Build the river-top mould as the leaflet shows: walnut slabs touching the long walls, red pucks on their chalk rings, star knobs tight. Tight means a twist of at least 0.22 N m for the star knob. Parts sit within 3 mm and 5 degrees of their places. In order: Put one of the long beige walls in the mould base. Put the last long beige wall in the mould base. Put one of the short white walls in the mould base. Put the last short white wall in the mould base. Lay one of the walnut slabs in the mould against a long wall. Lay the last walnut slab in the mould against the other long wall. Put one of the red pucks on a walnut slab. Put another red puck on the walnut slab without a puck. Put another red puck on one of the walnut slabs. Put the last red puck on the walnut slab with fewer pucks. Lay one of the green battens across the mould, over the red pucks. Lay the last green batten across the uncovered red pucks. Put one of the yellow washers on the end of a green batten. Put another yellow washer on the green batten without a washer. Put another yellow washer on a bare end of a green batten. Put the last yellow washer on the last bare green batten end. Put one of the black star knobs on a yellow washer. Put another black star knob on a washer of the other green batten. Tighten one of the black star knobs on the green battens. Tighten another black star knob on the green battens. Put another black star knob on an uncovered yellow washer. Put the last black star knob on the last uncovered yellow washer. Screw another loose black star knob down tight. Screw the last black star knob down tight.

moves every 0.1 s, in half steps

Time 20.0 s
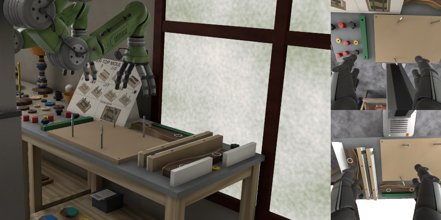C514 R475581621500600500426500568126t518426647i518574647m482574647r482426647e429545566 L415581682500600500573500432126t518574647i518426647m482426647r482574647e359545637

R499500498 L499500498
B501495500
B502485500
B503475500
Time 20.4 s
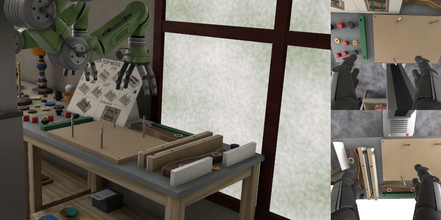C514 R477580620500600500426500568126t518426647i518574647m482574647r482426647e431545565 L417581681500600499573499432126t518574647i518426647m482426647r482574647e361545635

B503475500
R510502492 B502485499
hold
hold
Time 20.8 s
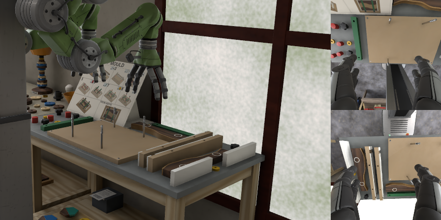C514 R485581614499600501427499568126t518426647i518574647m482574647r482426647e437545561 L425580675499600501573501432126t518574647i518426647m482426647r482574647e367545631

hold
hold
L501498497
hold
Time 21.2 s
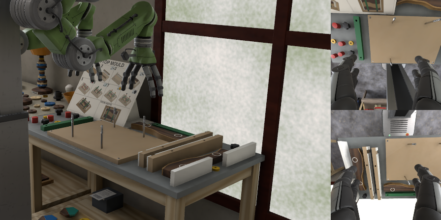C514 R482581617500600500427500568126t518426647i518574647m482574647r482426647e436545561 L421581677500600500573500432126t518574647i518426647m482426647r482574647e366545632

hold
hold
hold
hold
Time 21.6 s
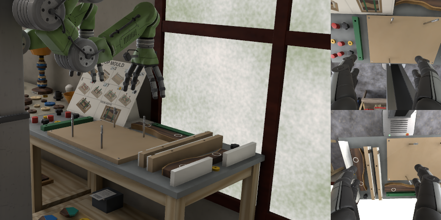C514 R483581616500600500427500568126t518426647i518574647m482574647r482426647e436545561 L423581676500600500573500432126t518574647i518426647m482426647r482574647e366545632

R502504506500482500500t500505500i500495500m500495500r500505500
R512512508500460500500t500510500i500490500m500490500r500510500e510516513
R524520510500436500500t500511500i500489500m500489500r500511500e515520520
R531526513500420500500t500509500i500489500m500489500r500511500e518520523 Le500500500
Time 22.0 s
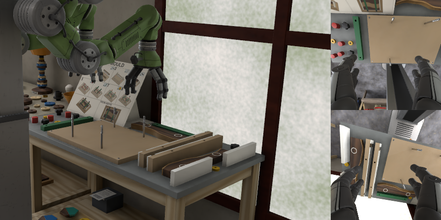C514 R486584618499600500409500541109t518437647i518562647m482562647r482438647e438547563 L422581677500600500573500432126t518574647i518426647m482426647r482574647e366545632

R535530516500406500500t500507500i500489500m500489500r500511500e521514524
R536532519500398500500t500505500i500489500m500489500r500511500
R536532519500396500500t500505500i500489500m500489500r500511500
R536532519502396499500t500506500i500489500m500489500r500511500
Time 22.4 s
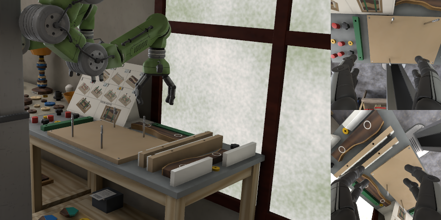C514 R494591622499600499404498471088t518445647i518549647m482549647r482451647e443549568 L422581677500600500573500432126t518574647i518426647m482426647r482574647e366545632

R536532518501396497500t500508500i500489500m500489500r500511500e519512520
R536532518501396497500t500509500i500489500m500489500r500511500
R536532519502396499500t500509500i500489500m500489500r500511500
R536532519500396500500t500509500i500488500m500488500r500512500
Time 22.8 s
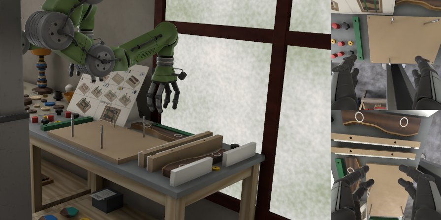C514 R502598626499600499449499414064t518456647i518536647m482536647r482464647e447550573 L422581677500600500573500432126t518574647i518426647m482426647r482574647e366545632

R538532519502394499500t500508500i500488500m500488500r500512500
R537530517502394499500t500510500i500494500m500494500r500506500
R536532518501396497500t500512499i500495499m500495499r500505499
R534536518501398497500i500498499m500498499r500502499
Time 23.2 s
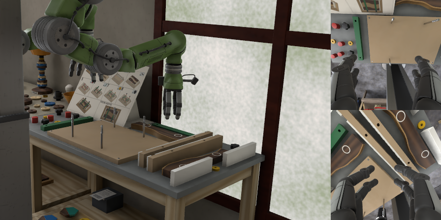C514 R509605630500600499521499402041t518469647i518527647m482527647r482473647e453549577 L422581677500600500573500432126t518574647i518426647m482426647r482574647e366545632

R534548518502400499500t500506499i500487497m500487497r500513497
R532562515500408500500t500501500i500499500m500499500r500501500
R524574510501432497500t500502500i500498500m500498500r500502500
R515576505501458497500t500503500i500505501m500505501r500495501
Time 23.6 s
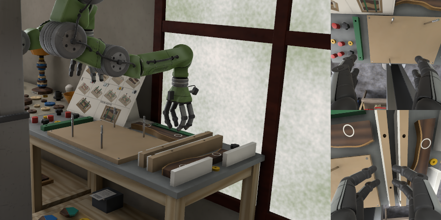C514 R515618633500600499570499429033t518473646i518522646m482522646r482478646e458551582 L423581677500600500573500432126t518574647i518426647m482426647r482574647e366545632

R505562502502478499500
R502544499
R499522498502498499500
R497508499
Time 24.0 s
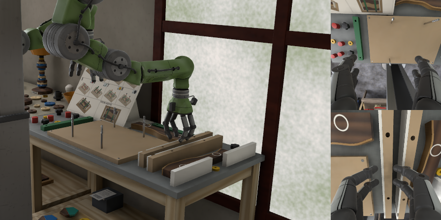C514 R516626633500600500575500434034t518475646i518525646m482525646r482475646e459554582 L422581677500600500573500432126t518574647i518426647m482426647r482574647e366545632

hold
hold
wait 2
R498498496
hold
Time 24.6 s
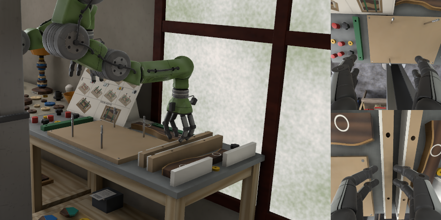C514 R516626633501600500575500433034t518475646i518525646m482525646r482475646e459554582 L422581677500600500573500432126t518574647i518426647m482426647r482574647e366545632

hold
R497498499
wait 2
R498508496501500502500
R500518494
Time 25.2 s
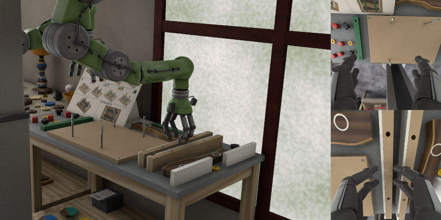C514 R516627633500600500575500433034t518475646i518525646m482525646r482475646e459554582 L422581677500600500573500432126t518574647i518426647m482426647r482574647e366545632

R500522494
R501520497
hold
R500502500
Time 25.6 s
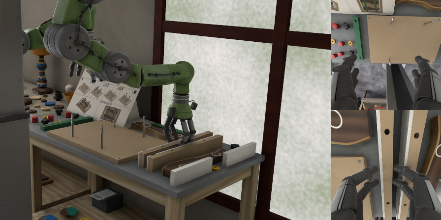C514 R516630632500600500575500433034t518475646i518525646m482524646r482475646e459556582 L422581677500600500573500432126t518574647i518426647m482426647r482574647e366545632

hold
Rt500504500i500496500m500496500r500504500
R499500498
Rt500499500i500499500m500500501r500501500
Rt500504499i500492498m500492498r500508498
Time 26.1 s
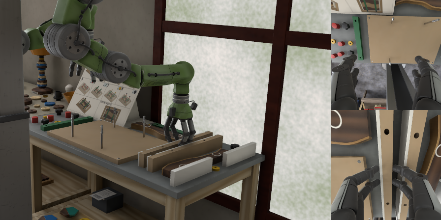C514 R516630632500600500575500433028t518478646i518522646m482522646r482478646e459556582 L422581677500600500573500432126t518574647i518426647m482426647r482574647e366545632

Rt500511496i500482494m500482494r500517494
Rt500517494i500475490m500475489r500524490
Rt500512496i500481493m500481493r500519493
Rt500510497i500484494m500484494r500516494
R494498502t500509497i500486495m500486495r500514495
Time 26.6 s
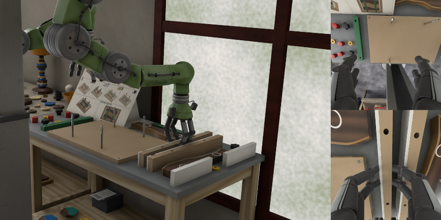C514 R516631632500600500575500433023t518480645i518519646m482519646r482481646e459556582 L422581677500600500573500432126t518574647i518426647m482426647r482574647e366545632

R488498507t500508497i500487495m500487495r500513495
R483498511t500507498i500489496m500488496r500512496
R484498513m500489496r500511496
R489498509t500506498i500489496
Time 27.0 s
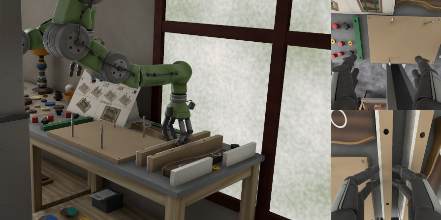C514 R514631634500600500575500433023t518480646i518520646m482520646r482480646e458556582 L423581677500600500573500432126t518574647i518426647m482426647r482574647e366545632

R493498505
Rt500503499i500495498m500495498r500506498
Rt500501500i500500501m500499500r500501500
Rt500499500i500501500m500501500r500499500
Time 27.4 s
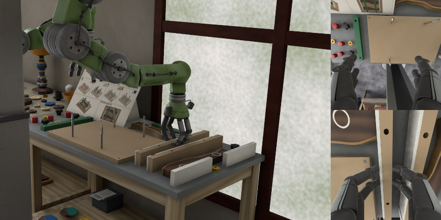C514 R513631635500600500575500433025t518480646i518521646m482521646r482480646e458556582 L422581677500600500573500432126t518574647i518426647m482426647r482574647e366545632

Rt500498500i500501500m500501500r500498500
R499490498t500498500i500501500m500502500r500498500
R500478500t500497500i500502500m500502500r500497500
R504472505t500499500i500501500m500501500r500499500
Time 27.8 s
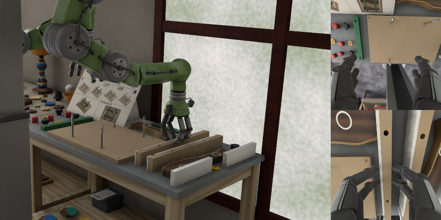C514 R514628635500600500575500433030t518477646i518523646m482523646r482477646e458555582 L422581677500600500573500432126t518574647i518426647m482426647r482574647e366545632

R507478512i500501500m500501500r500499500
R509486511t500499500i500501500m500501500r500499500
R505494507i500502500
Rm500501500
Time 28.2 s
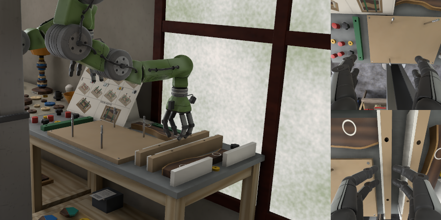C514 R515626637500600500575500433032t518476646i518524646m482524646r482476646e460554584 L423581677500600500573500432126t518574647i518426647m482426647r482574647e366545632

hold
hold
R499506498
R500516500r500499500
R500524500
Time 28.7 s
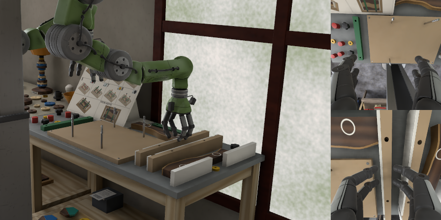C514 R515627637500600500575500433033t518476646i518525646m482524646r482476646e460555584 L422581677500600500573500432126t518574647i518426647m482426647r482574647e366545632

R500526500
R499524498
R499518498t500501500i500498500m500498500r500502500
R499510498t500507500i500496500m500496500r500507500
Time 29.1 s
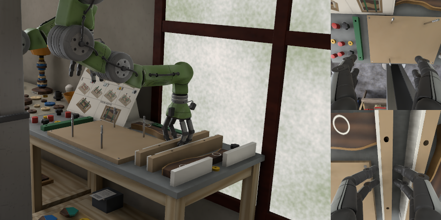C514 R515632637499600500575500433033t518476646i518525646m482524646r482475646e460556585 L423581677500600500573500432126t518574647i518426647m482426647r482574647e366545632

R499506498t500509500i500496500m500496500r500509500
Rt500503500i500496500m500496500r500504500
Rt500499500i500499500m500499500r500499500
Rt500509497i500485495m500485495r500513495
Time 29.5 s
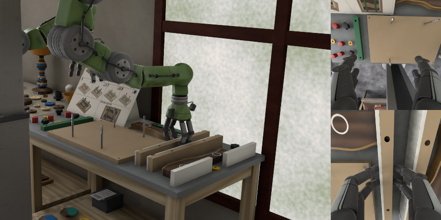C514 R515633637500600500575500433026t518480646i518522647m482521647r482480646e461556585 L422581677500600500573500432126t518574647i518426647m482426647r482574647e366545632

Rt500520492i500472488m500472488r500528488
Rt500527487i500464481m500464481r500537480
hold
R499490498r500535481 L498502505500490500500t500494500i500506500m500506500r500494500
R499472498 L497506519500474500500t500489500i500511500m500511500r500489500
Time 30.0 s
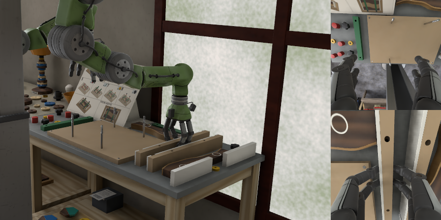C514 R515633637499600500575500433022t518482646i518520646m482520646r482482646e460556585 L422581677500600500575500434126t518572647i518428647m482428647r482572647e366545632

R497448499500502500500m500464481 L493512535500454500500t500489500i500511500m500511500r500488500
R494428500500504500500 L491518551500432500500t500491500i500511500m500511500r500489500
R483410501500508500500 L489522566500414500500t500494500i500511500m500511500r500489500
R468398502500516500500 L482526577502402499500t500495500i500511500m500511500r500489500
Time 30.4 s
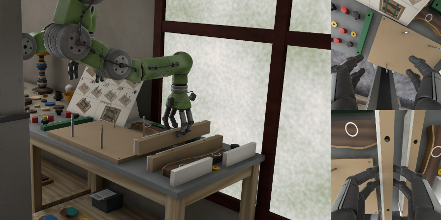C514 R514620637500600500573500431022t518482646i518520646m482520646r482482646e458553583 L421584687500600499596500473100t518559647i518443647m482443647r482557647e371549636

R449402502498528501500e488480492 L474528578502394499500t500495500i500511500m500511500r500489500e521520535
R427416502498540501500e466484482 L467528577502390499500t500493500i500511500m500511500r500489500e515510531
R404438504498552501500e456496473 L458528574502390499500t500492500i500511500m500511500r500489500e509502527
R384458503500562500500e450502464 L447528570503390501500t500491500i500511500m500511500r500488500e504502524
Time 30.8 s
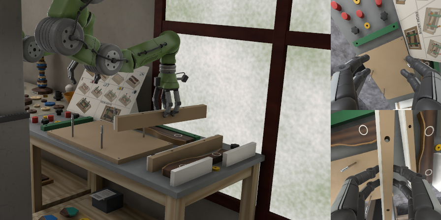C514 R501604638500600500553500415021t518482646i518520646m482520646r482482646e451550579 L415590703500600499589500547078t518551647i518456647m482456647r482543647e375552643

R372478504501568502500e472502479 L436528564501390502500t500491500i500512500m500512500r500488500e499512524
R367488504501572502500e460514461 L426528562502390499500t500491500i500512500m500512500r500488500e500508515
R367496504501572502500 L416530559502390499500t500492500i500512500m500512500r500489500
R366498502501574502500 L406528555501390502500t500489500i500506500m500506500r500494500
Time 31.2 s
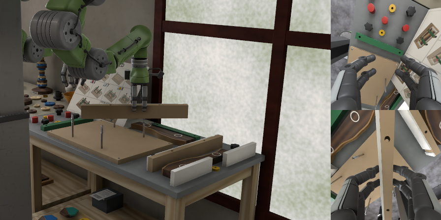C514 R475601639501600500507500400021t518482646i518520646m482520646r482482646e442553570 L401597716501600499530501595053t518539647i518471647m482471647r482529647e374553647

R367498504499572503500 L399530549501394502500t500488500i500504500m500504500r500496500
R372498504500570504500 L401534544501402502500t500495499i500502499m500502499r500498499
R380498503502566504500 L415544536501418502500t500494498i500513497m500513497r500488497
R392498502501560502500 L438558524501440502500t500497500i500501500m500501500r500499500
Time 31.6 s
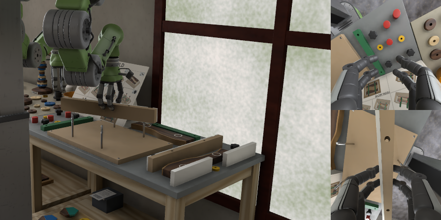C514 R449601640500600500459501409021t518482646i518520646m482520646r482482646e440557565 L382604726501600499462502593036t518529646i518477646m482477646r482523646e371559653

R411498500501548502500 L463562511503464501500t500496500i500505499m500505499r500495499
R428498500501538502500 L484552504503482501500t500489497i500511496m500511496r500488496
R450504499502528504500e500504504 L494532500t500499501i500496501m500496501r500504501
R469514498500518504500 L498514496t500502501
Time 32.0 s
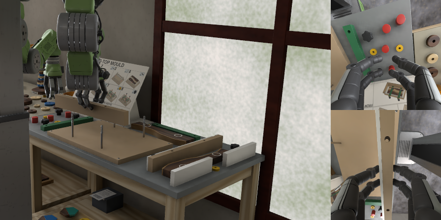C514 R434602640501600500435501424021t518482646i518520646m482520646r482482646e441560566 L377615728501600499446501584020t518521645i518485644m482485644r482515644e370565653

R486516497
hold
hold
hold
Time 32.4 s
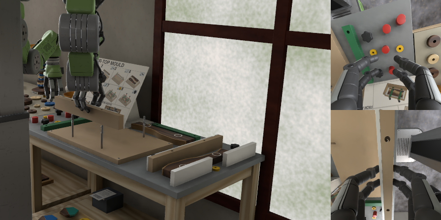C514 R432604640499600500432499426021t518482646i518520646m482520646r482482646e441561566 L377615728501600500447501585034t518525646i518475647m482475647r482525647e370565652

hold
hold
L500496496
R500498496
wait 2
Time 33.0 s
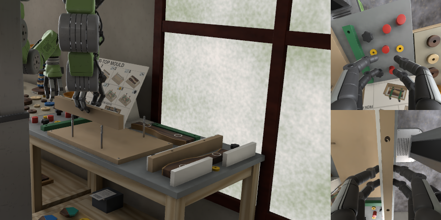C514 R432604640499600500432499426021t518482646i518520646m482520646r482482646e441561566 L377615728501600500447501585034t518525646i518475647m482475647r482525647e370565652

hold
R501500497502500499500
R501504497
R501508497
R499510498
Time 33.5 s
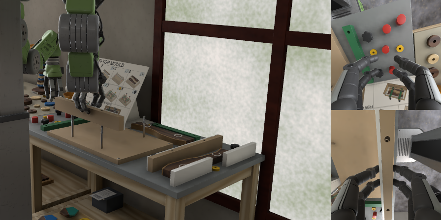C514 R433606640500600500432500426021t518482646i518520646m482520646r482482646e441562565 L377615728501600500447501585034t518525646i518475647m482475647r482525647e370565652

R499510498
R499510498
hold
hold
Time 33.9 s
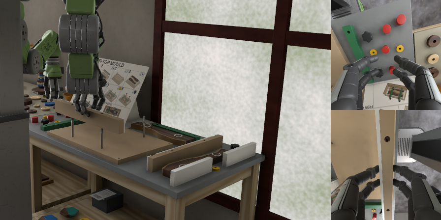C514 R432608640499600501432500426021t518482646i518520646m482520646r482482646e441563565 L377615728501600500447501585034t518525646i518475647m482475647r482525647e370565652

hold
R501508497
R501522497
R500536496499500498500
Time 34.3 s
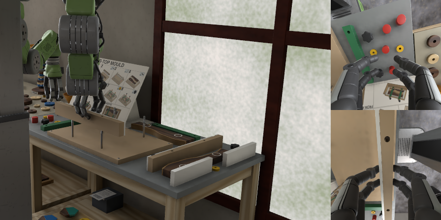C514 R433611640500600500432500426021t518482646i518520646m482520646r482482646e441564565 L377615728501600500447501585034t518525646i518475647m482475647r482525647e370565652

R498546496
R498554496
R499556498
R501548497
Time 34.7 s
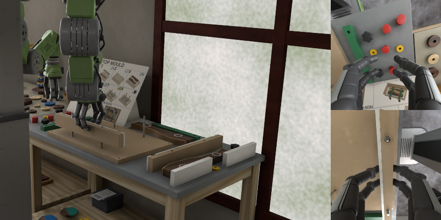C514 R433623640500600500432500426021t518482646i518520646m482520646r482482646e441568564 L377615728501600500447501585034t518525646i518475647m482475647r482525647e370565652

R501538497
R500526496
R498520496t500519492i500472487m500472487r500527487
Rt500507498i500490497m500490497r500510497
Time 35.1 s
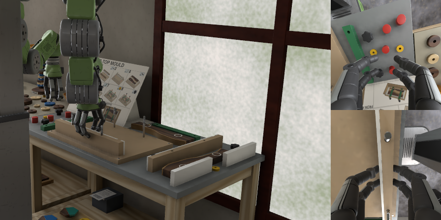C514 R433629640500600500432500426022t518482646i518520646m482520646r482482646e441570563 L377615728501600500447501585034t518525646i518475647m482475647r482525647e370565652

R499502498500498500500t500499500i500501500m500501500r500499500
Rt500499500m500501500
R500496496500500500500t500499500i500501500m500501500r500499500
R500478496t500498500i500502500m500502500r500499500
